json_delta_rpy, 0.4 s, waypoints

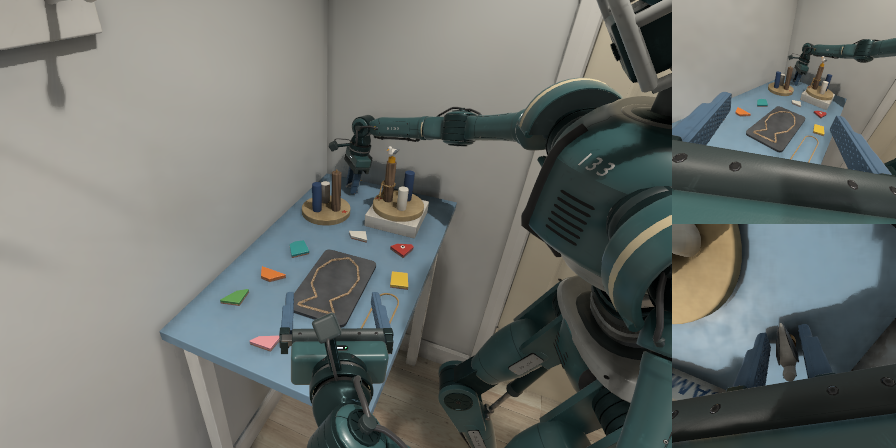R 496 -601 23, 14 7 -99, 42 -91 0, 33. L 448 176 262, 20 -98 -7, -98 -20 -5, 110. Base. Camera 394 585 673, 11 -82 -56, -99 -14 2

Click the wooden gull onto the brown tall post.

{"right": {"position": {"x": 0.3, "y": 0.2, "z": -2.2}, "rotation": {"roll": -0.1, "pitch": 0.0, "yaw": 0.0}, "grip": 0.00}}
